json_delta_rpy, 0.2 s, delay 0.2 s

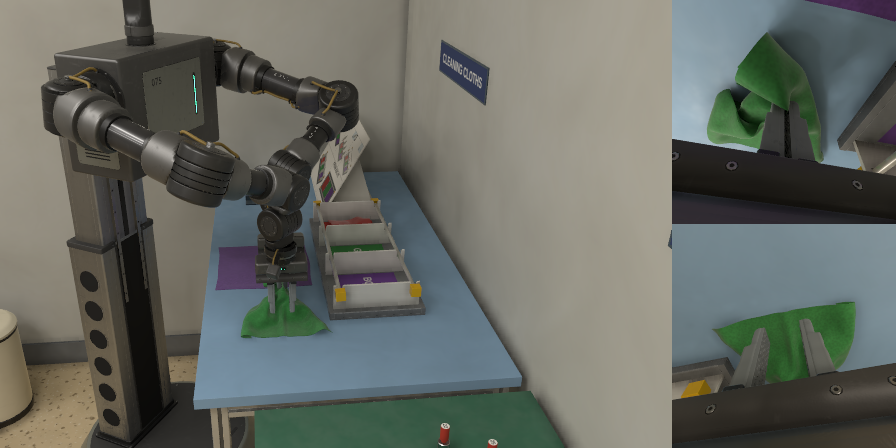R 475 -135 888, 0 0 -100, -86 -51 0, 32. L 402 1 860, 10 -17 -98, 86 51 0, 2. Base. Camera 1083 -1252 1662, -36 84 -41, 92 40 1

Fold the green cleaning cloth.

{"right": {"position": {"x": -14.6, "y": 9.1, "z": -33.1}, "rotation": {"roll": 0.0, "pitch": 0.0, "yaw": -0.8}}, "left": {"grip": 0.05}}
